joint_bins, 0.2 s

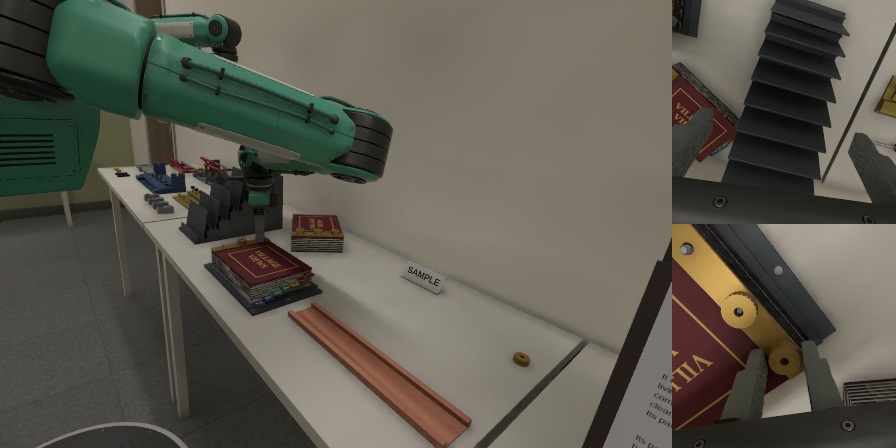R joints 73 25 -96 106 -109 82 -62, 493 -41 74, 1 0 -100, 57 82 0, 29. L joints 112 44 -99 108 107 -92 62, 543 198 363, 0 0 -100, 0 100 0, 110. Torso joints 689. Base. Camera 7 -773 395, 69 66 -31, 70 -71 6

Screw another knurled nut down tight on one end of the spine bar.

134 127 121 128 132 122 49 67 128 128 128 128 128 128 128 255 128 128 128 128
